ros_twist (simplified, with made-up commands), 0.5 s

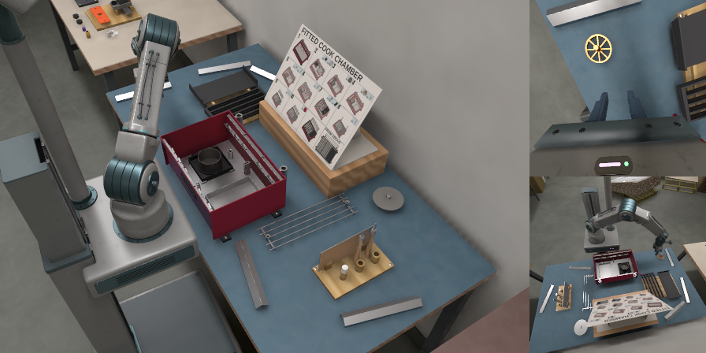R 270 564 131, 3 12 -99, 98 -18 1, 34. Base. Camera -10 -899 1252, 30 61 -74, 89 -45 0

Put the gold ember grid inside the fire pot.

twist: {linear: {x: -0.042, y: 0.173, z: -0.099}, angular: {x: -0.21, y: 0.05, z: -0.10}}
gripper: {position: 0.034}
cmd_vel: {linear: {x: 0.000, y: 0.000}, angular: {z: 0.000}}
